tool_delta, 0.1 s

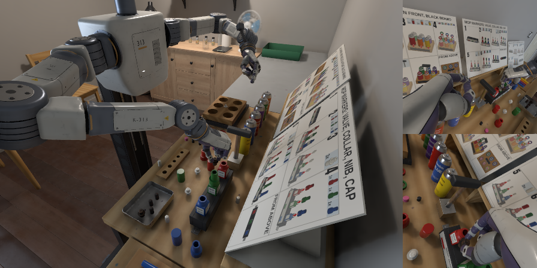R 45 466 492, 0 100 0, 96 0 28, 3, tips 15 33 125, 16 57 126, 7 44 68, -10 40 60, -21 39 54. L 160 317 806, -56 64 -52, -68 0 74, 0, tips 33 -78 95, 28 -110 121, 5 -40 64, -9 -38 59, -22 -37 55. Base. Camera 601, 0 60 80, 100 1 0

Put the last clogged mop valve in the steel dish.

R501440510499501483497t501508498i501491497m500500497r500500499l500500499 L501500501500500500500t500500500i500500500m500500500r500500499l500500500 B500500500
